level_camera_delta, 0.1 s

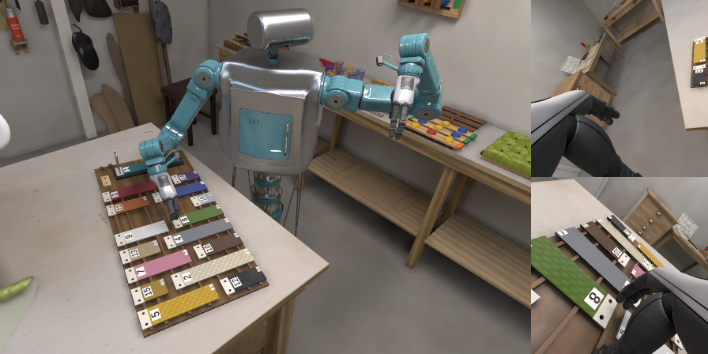R -286 879 983, 0 100 1, 48 1 -88, 69, tips 15 5 125, 21 89 126, 4 89 125. L 397 487 951, 0 100 0, 22 0 98, 96, tips 15 12 123, 21 -106 124, 4 -106 125. Base. Camera 937, 3 59 81, 100 -5 0

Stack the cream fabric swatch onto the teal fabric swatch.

R530499452499500500501t500500500i500500500m500500500 L500500500
